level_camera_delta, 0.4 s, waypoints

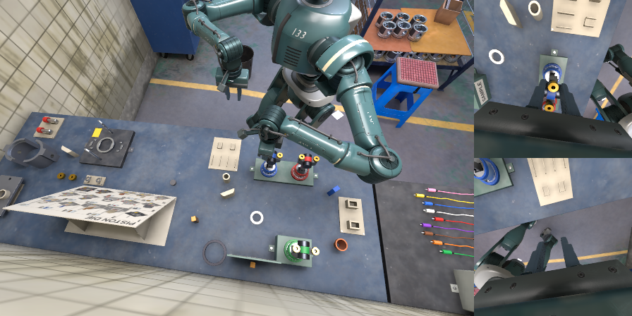R -38 656 561, 0 100 -1, -99 0 14, 32. L 78 698 336, 0 100 0, 24 0 97, 28. Base. Camera 1697, -3 91 41, 100 4 0

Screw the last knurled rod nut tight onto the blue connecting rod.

R500500500 L500500500500393500500 B500500500
